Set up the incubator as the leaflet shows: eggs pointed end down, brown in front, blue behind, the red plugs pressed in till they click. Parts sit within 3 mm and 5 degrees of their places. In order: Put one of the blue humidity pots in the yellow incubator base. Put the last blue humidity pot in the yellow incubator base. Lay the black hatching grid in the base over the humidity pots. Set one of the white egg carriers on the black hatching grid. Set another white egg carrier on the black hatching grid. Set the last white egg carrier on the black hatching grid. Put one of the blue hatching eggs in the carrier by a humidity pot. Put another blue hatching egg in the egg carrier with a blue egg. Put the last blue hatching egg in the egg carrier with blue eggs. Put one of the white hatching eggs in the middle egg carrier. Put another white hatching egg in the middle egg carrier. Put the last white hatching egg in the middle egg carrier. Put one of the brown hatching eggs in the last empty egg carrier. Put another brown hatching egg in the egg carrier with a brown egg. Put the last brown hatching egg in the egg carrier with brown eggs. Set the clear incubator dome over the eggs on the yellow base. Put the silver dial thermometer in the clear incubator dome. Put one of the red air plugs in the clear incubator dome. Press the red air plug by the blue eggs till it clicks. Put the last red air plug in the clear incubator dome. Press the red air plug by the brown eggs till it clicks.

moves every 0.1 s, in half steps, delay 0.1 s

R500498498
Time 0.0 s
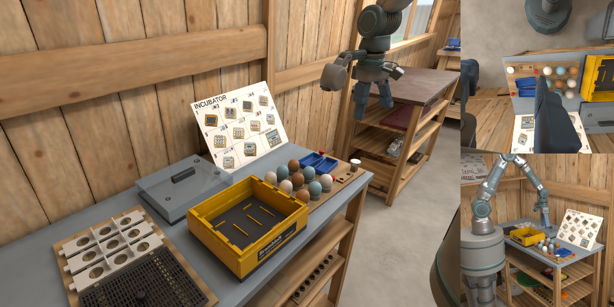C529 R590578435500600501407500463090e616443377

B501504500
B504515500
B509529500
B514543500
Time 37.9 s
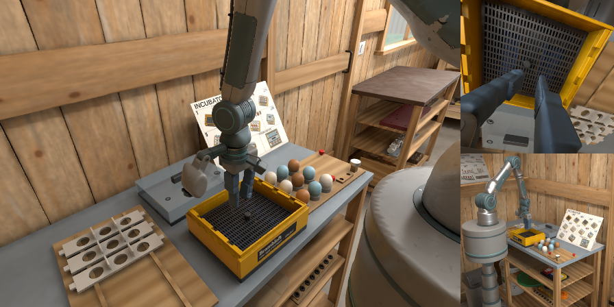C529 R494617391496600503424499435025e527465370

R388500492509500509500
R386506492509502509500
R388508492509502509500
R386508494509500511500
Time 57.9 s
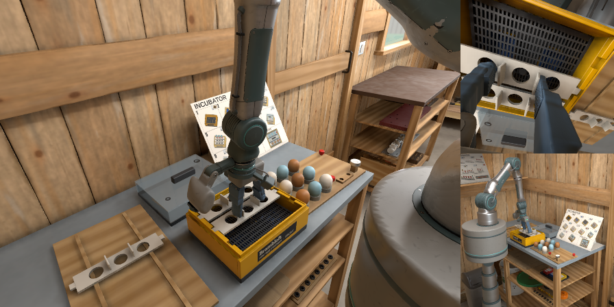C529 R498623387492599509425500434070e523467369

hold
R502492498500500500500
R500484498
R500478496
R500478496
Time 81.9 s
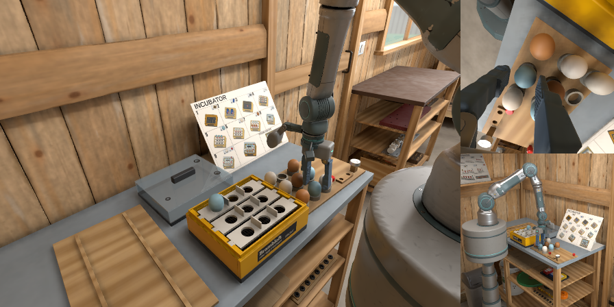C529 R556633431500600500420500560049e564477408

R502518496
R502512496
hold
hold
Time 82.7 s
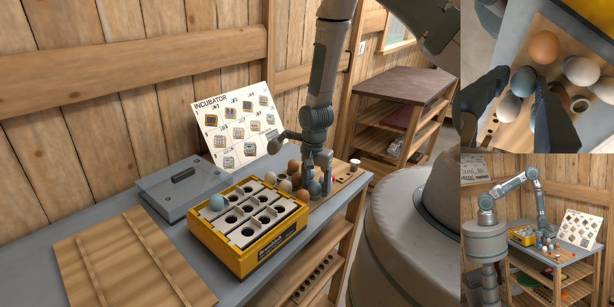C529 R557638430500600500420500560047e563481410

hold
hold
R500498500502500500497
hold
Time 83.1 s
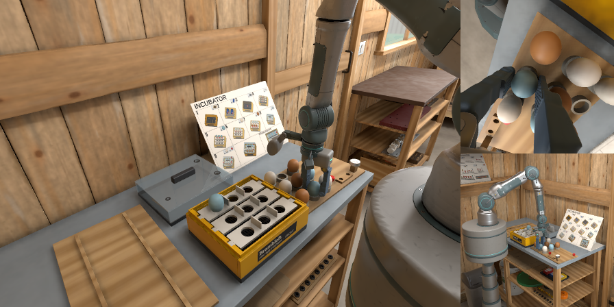C529 R557638430500600500420500560041e563481410

hold
hold
R500482500
R498464500
R492438493
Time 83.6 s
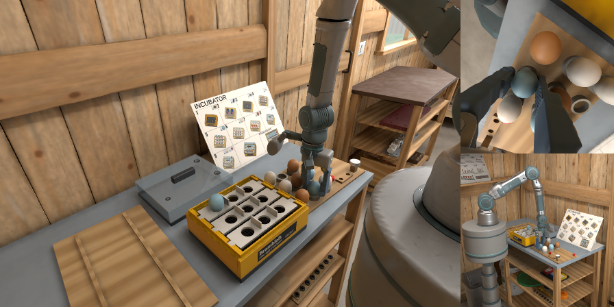C529 R557638430500600501420500560041e563481410

R483424487
R457424481498498500500
R434436473
R410454468
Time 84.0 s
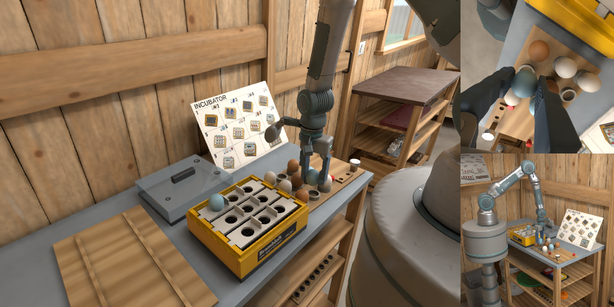C529 R553625429500600501420499560040e563469402

R400464463
R394472461
R394474461500498500500
R394476461
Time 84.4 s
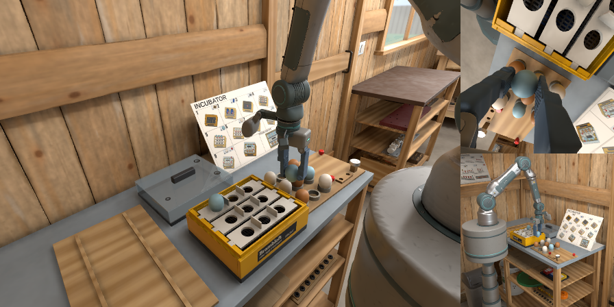C529 R533617422500600500420500560040e551464392

R394476461
R394476463
R394476463
R398484463500498502500
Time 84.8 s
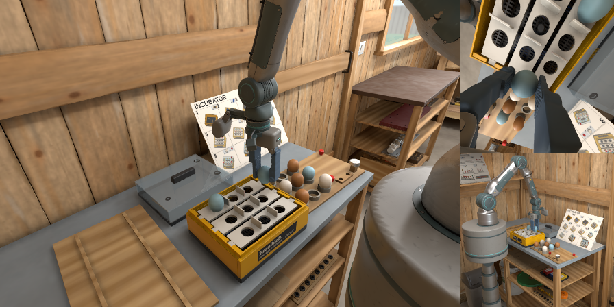C529 R512612415501600500419501559040e540463383

R406494465
R432520473
R457538483
R483544491
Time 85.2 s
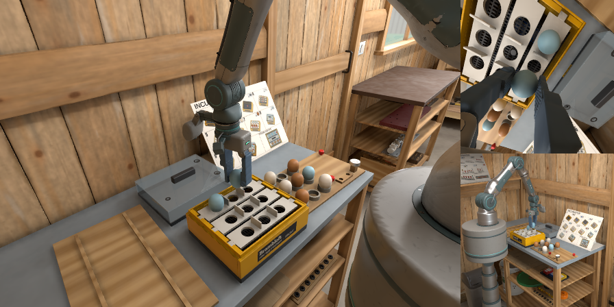C529 R493612408501600500419500558040e530466376

R494532496
hold
R502502498
hold
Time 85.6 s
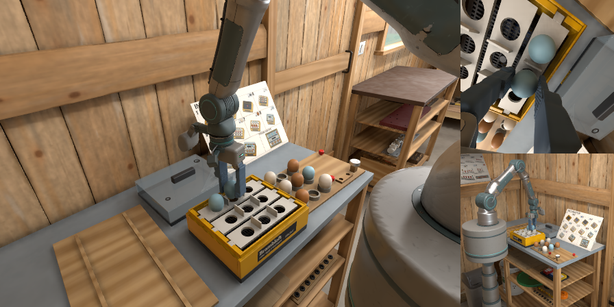C529 R490619407500600500419500558040e526471378

hold
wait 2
R506496500
hold
hold
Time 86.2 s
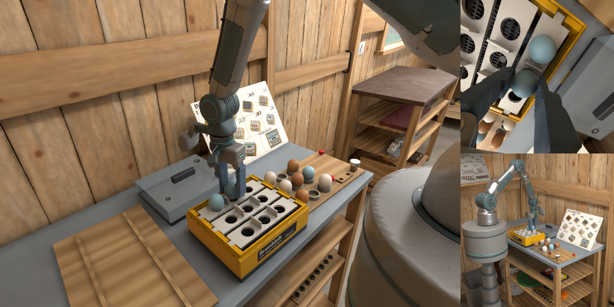C529 R490619407500600500419500558040e526471378

hold
R502504498
R504512496
R504518496
R502518498
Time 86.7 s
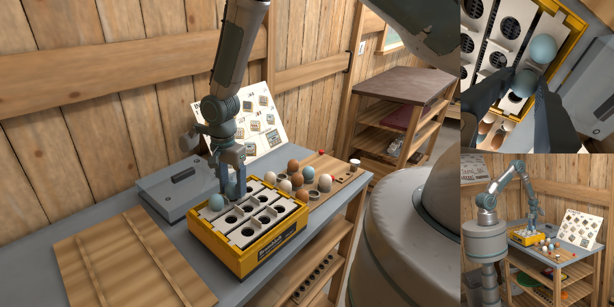C529 R490620407500600500419500558040e526472378

R502510500
hold
hold
R504500498502500502508
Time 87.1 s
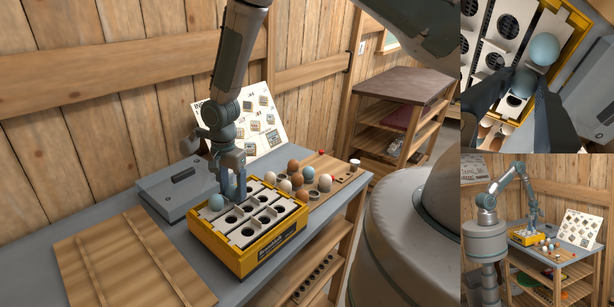C529 R490623407500600500419500558040e525474379

hold
hold
hold
R502496500
R500496500
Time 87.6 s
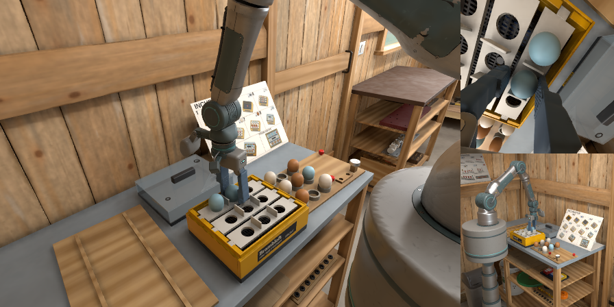C529 R490623407499600501419499558049e525474379

hold
R500498500
hold
hold
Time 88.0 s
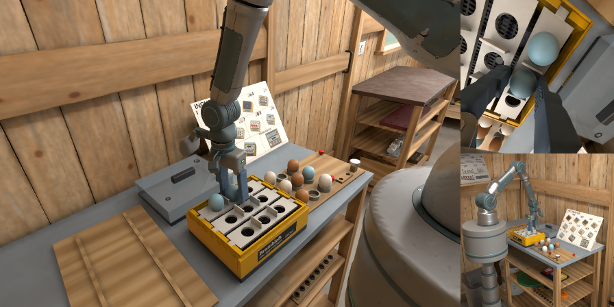C529 R490623407499600501419499558049e525474379

hold
R504480498
R504462500
R510440505500498500500
R519434511498496500500
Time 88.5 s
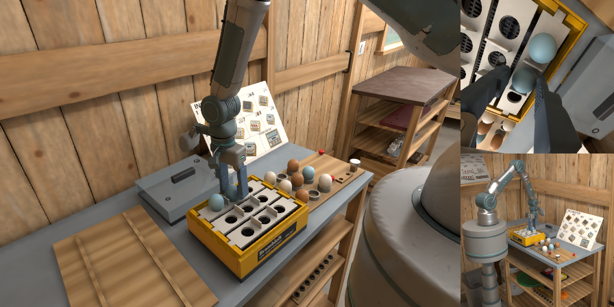C529 R490619408499600501419499558049e526472378

R542444527498492500500
R567466543500488500500
R586492554500484500500
R594510561500482500500
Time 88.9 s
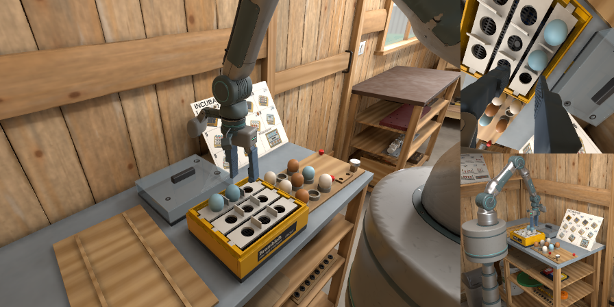C529 R499610414499600501415499553049e534464379

R596522563500480498500
R596524563500480498500
R596524561500480498500
R598522561502482500500
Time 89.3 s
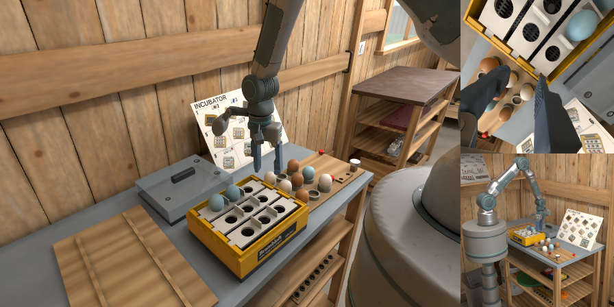C529 R518614426500600500409500540049e544465388

R598522561502482500500
R598522561500482500500
R596524563500480498500
R594524563502480498500
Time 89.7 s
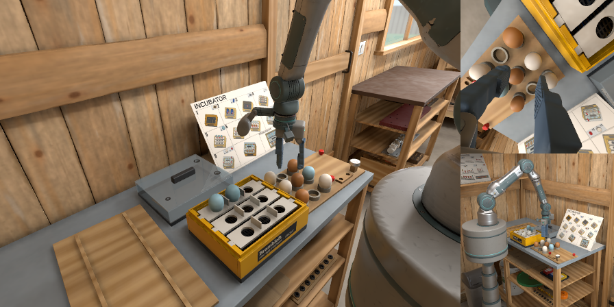C529 R538619439499600500404499528049e555469399

R584524556502482498500
R571520547502486500500
R548520531500492500500
R529516518500496498500
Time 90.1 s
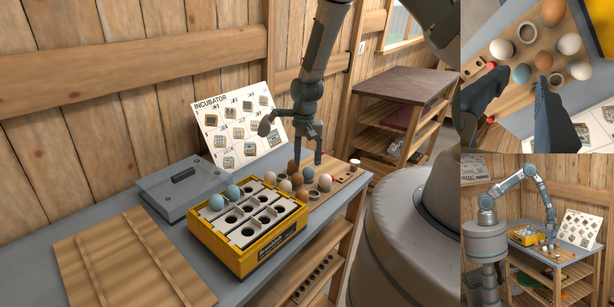C529 R554624450499600500401499517049e566474407

R512510505502498498500
hold
hold
hold
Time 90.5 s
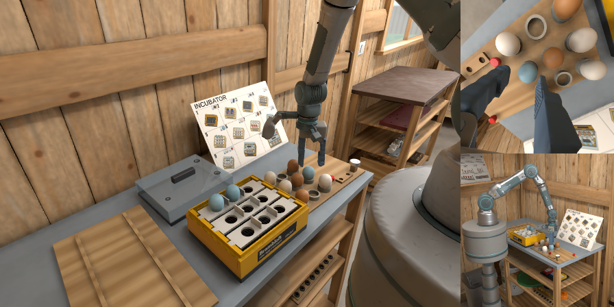C529 R557626451500600501401500515049e568477409

hold
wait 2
R496498498
hold
hold
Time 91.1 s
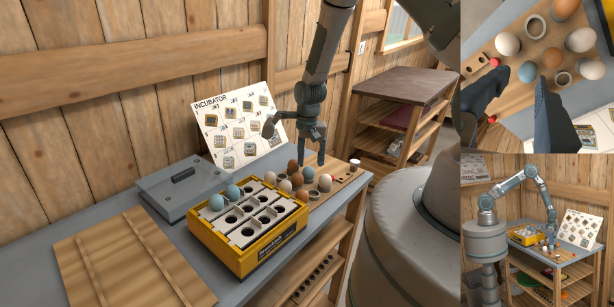C529 R556626451500600501401500516049e568477409

hold
R500508498
R500520496
R500536496
R500544498
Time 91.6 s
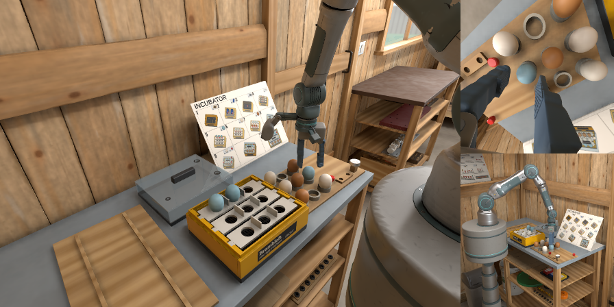C529 R556628451500600501401500516049e568478410

R502540498
R502528498
R502516496
R502512498
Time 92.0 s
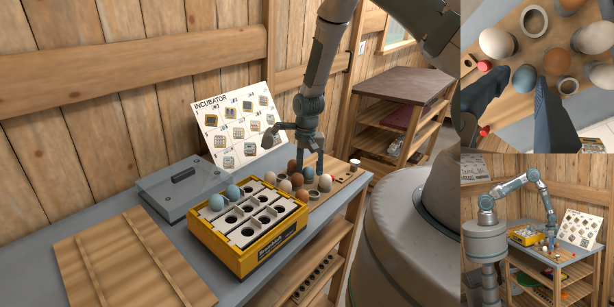C529 R556636451500600501401500516049e567485413

hold
hold
hold
R500498496500500500490
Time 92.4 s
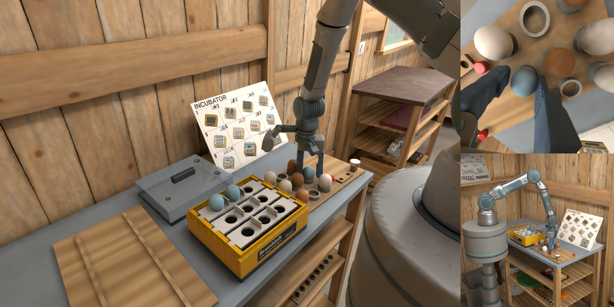C529 R557638451500600501401500516049e567486414

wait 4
R500496498500500500497
hold
hold
R500482498
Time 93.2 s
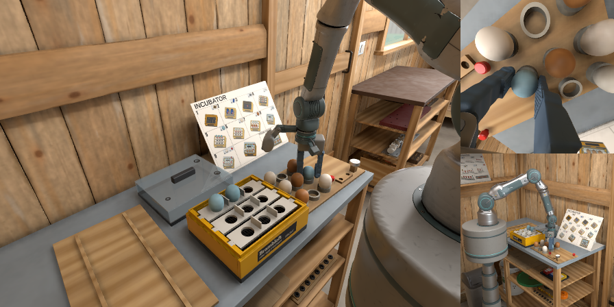C529 R557638451500600501401500516041e567486414

R498464498
R490438493500502500500
R479424484500504500500
R458424471500510500500
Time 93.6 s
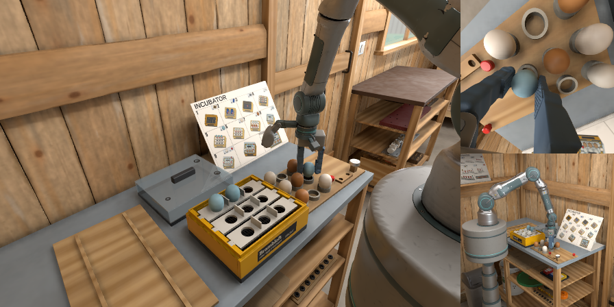C529 R556632451500600501401500516041e567481412

R437438457500516500500
R418456446498520498500
R408470441498522498500
R402478439500522500500
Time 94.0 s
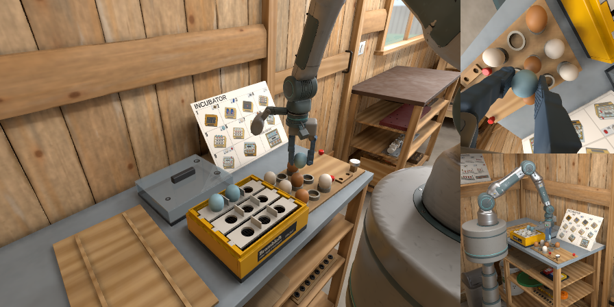C529 R545620443500600501403500526041e561471402

R402478437500524502500
R404478435500524502500
R404478437500524502500
R404482439500524500500
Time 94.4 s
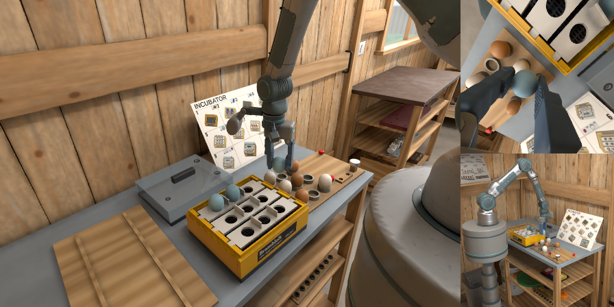C529 R525616432500600501409500541041e548467393

R408486441500522500500
R421502448500520502500
R441518460500516502500
R468528476
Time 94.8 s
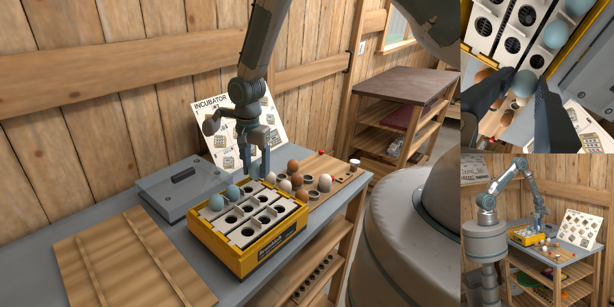C529 R506614420501600501416500555041e537467385

R487524489
R500514496498500502500
hold
hold
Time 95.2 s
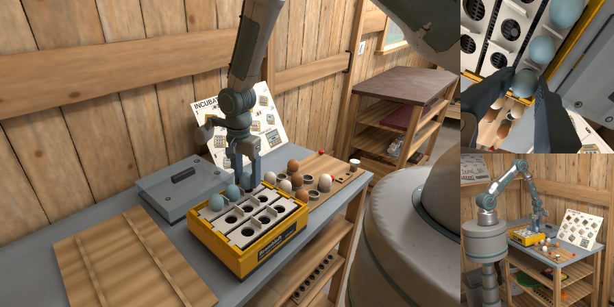C529 R501619417500600500419500558041e533471385

hold
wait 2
R504498500
R506496500
hold
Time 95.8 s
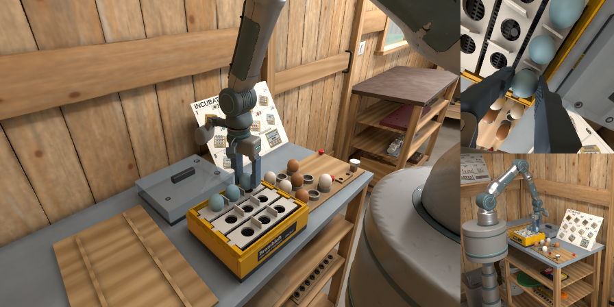C529 R501619417500600500419500558041e533471385

hold
R502498498
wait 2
R502504498502502500500
R504512498
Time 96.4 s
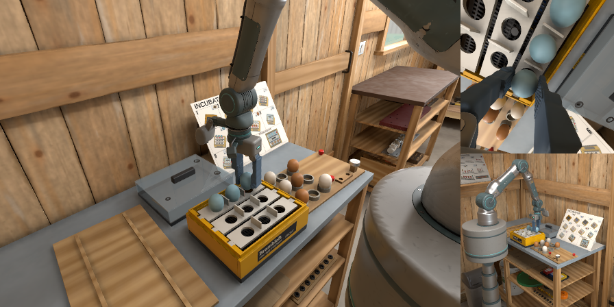C529 R501619417500600500419500558041e533471385

R504518498
R504518500
hold
R502502498
